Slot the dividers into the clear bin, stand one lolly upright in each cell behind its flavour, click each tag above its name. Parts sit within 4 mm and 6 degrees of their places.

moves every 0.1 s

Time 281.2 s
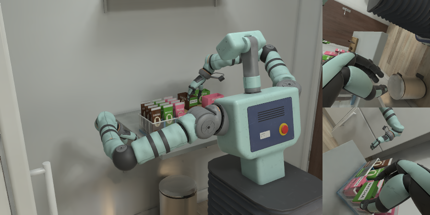C520 R532630642488597522413501450029t513511605i512568606m505537557e630581664 L458673597498593536404508474013t512473604i521447605m505448605e462640511

R455499479e451495494
R458501480500501501500e454496491
R462505482e459501491
R469512486e464508493
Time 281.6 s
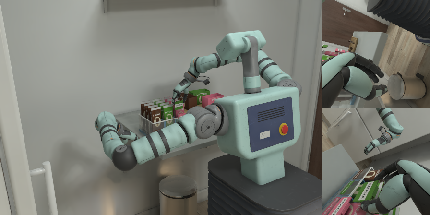C520 R514632633489597522413501451029t512511604i513568605m505537557e610579659 L458673597498593536404508474013t512473604i521447605m505448605e462640511

R476519490e471511495
R485522494e481512498
R492520496e487512500
R497512498e492510501
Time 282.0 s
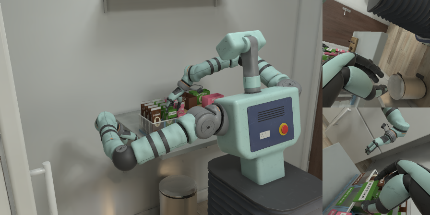C520 R507641630488597522413500451029t512511604i513568605m505537557e600583657 L458673597498593536404508474013t512473604i521447605m505448605e462640511

R500503499e496504500
Re499503501
hold
R501499500
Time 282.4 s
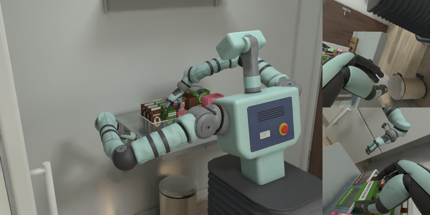C520 R507642630488597522413500451029t512511604i513568605m505537557e600584657 L458673597498593536404508474013t512473604i521447605m505448605e462640511

R500502502500501501500
R499506503500502501500
R499508503
R500508502t501504500i500496500
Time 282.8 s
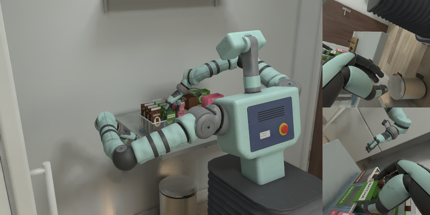C520 R506645632488597522412499452029t512511604i513568605m505537557e599586658 L458673597498593536404508474013t512473604i521447605m505448605e462640511

R501508501
R501508500
R501507500
R502505500
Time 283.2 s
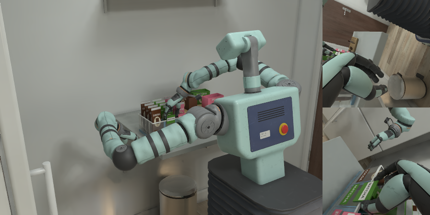C520 R506649632487597522412499452029t512511604i513568605m505537557e599588658 L458673597498593536404508474013t512473604i521447605m505448605e462640511

R502503499
R501501499t501503500i500497500
Rt500501500i500499500
Rt500499500i500501500
Rt500499500i500502500
